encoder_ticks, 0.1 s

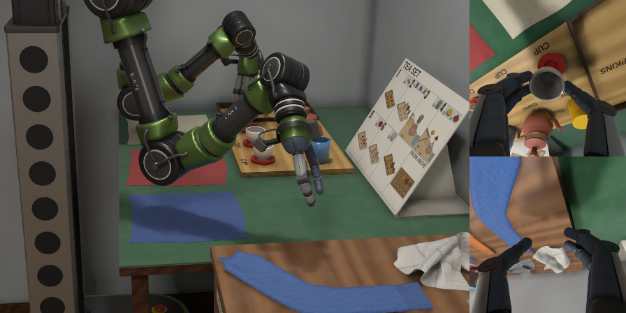R joints 31 12 125 -40 -100 -119, 448 -526 162, 28 -20 -94, 28 95 -12, 50, tips 0 -34 145, 12 33 147, -12 33 147. L joints -6 -3 135 -37 -107 -136, 417 250 104, 0 -1 -100, 54 84 0, 45, tips 0 31 145, 12 -31 147, -12 -30 146. Torso joints 521. Base. Camera 159 -1870 763, 10 93 -36, 100 -10 2
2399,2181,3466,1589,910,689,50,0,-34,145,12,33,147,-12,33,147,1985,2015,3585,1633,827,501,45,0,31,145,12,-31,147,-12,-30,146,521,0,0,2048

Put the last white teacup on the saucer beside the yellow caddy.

2399,2181,3466,1589,910,689,50,0,-33,145,12,34,147,-12,34,147,1995,1993,3556,1623,858,552,30,0,24,143,12,-24,146,-12,-24,145,521,0,0,2048
